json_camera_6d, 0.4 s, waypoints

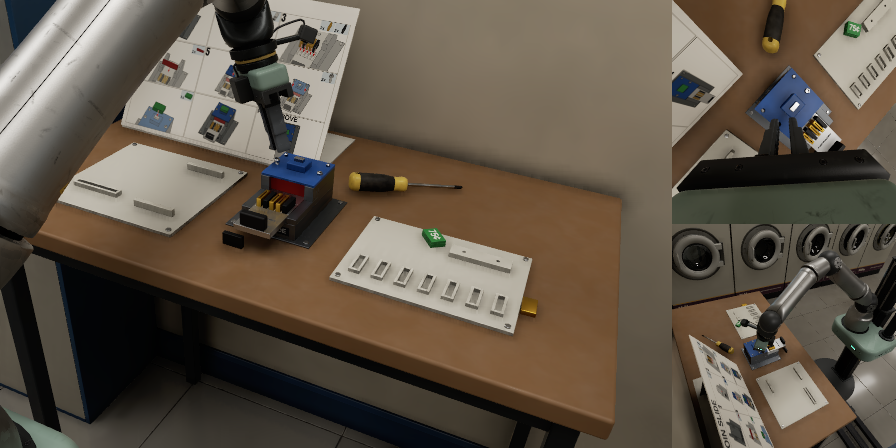R -88 -127 977, 23 89 41, 44 28 -85, 14. Camera 513, 7 -85 -52
{"arm": {"position": [-0.088, -0.127, 0.977], "rotation": [0.869, -0.372, 0.327, 0.440, 0.278, -0.854], "gripper": 0.014}}

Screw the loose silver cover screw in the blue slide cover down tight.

{"arm": {"position": [-0.091, -0.115, 0.986], "rotation": [0.736, -0.307, 0.604, 0.674, 0.427, -0.603], "gripper": 0.014}}
